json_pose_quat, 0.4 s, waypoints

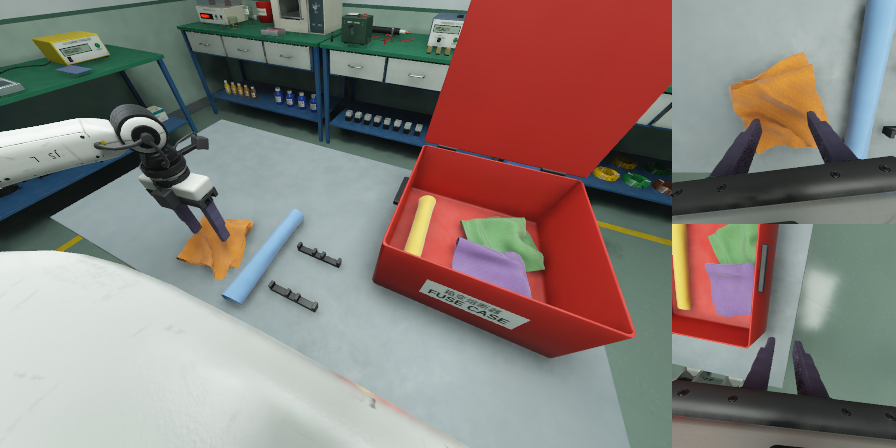R 451 -406 1077, 0 13 -99, 0 -99 -13, 28. L 318 460 863, -1 0 -100, 14 -99 0, 72. Base. Head 25 50. Camera 140 33 1297, 58 27 -77, 42 -91 0
{"right": {"position": [0.451, -0.406, 1.077], "rotation": [0.067, -0.998, 0.001, 0.001], "gripper": 0.028}, "left": {"position": [0.318, 0.460, 0.863], "rotation": [0.001, 0.998, 0.069, -0.004], "gripper": 0.072}, "base": [0.000, 0.000, 0.000], "head": [0.437, 0.871]}

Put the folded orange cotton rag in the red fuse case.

{"left": {"position": [0.316, 0.462, 0.849], "rotation": [0.000, 0.992, 0.127, 0.000], "gripper": 0.075}}
